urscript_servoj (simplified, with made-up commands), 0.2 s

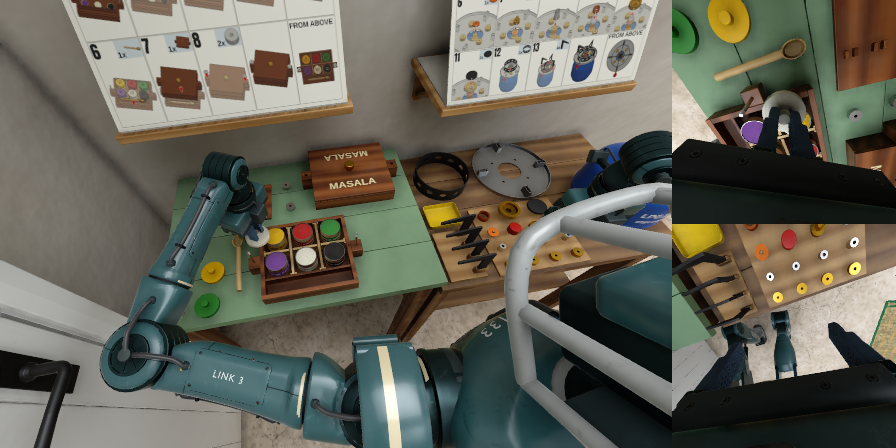R joints 108 57 -81 128 -67 102 -105, 320 -201 153, 0 0 -100, 0 -100 0, 110. L joints 108 80 -97 100 95 -99 -93, 409 447 95, 1 0 -100, 92 -40 1, 14. Torso joints 234. Base. Camera 33 263 686, 54 -1 -84, -6 -100 -3
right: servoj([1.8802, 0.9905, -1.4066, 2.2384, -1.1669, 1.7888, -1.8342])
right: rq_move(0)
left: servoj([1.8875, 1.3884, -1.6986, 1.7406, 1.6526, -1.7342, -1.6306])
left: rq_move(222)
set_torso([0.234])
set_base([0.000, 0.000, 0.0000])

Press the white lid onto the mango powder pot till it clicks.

left: servoj([1.8858, 1.3823, -1.6645, 1.8937, 1.6974, -1.7501, -1.4650])
left: rq_move(237)
